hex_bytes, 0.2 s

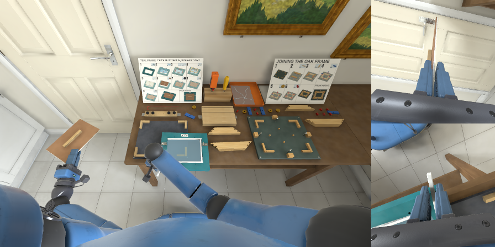R -136 812 282, -4 100 4, -98 -5 21, 14. L -502 677 311, -9 1 100, 1 100 -1, 10. Base. Head 0 55. Camera 856, 0 82 57, 100 0 0

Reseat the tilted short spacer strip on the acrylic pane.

7FE8038058018037E4FFF800800800800800800FFF800800800800800
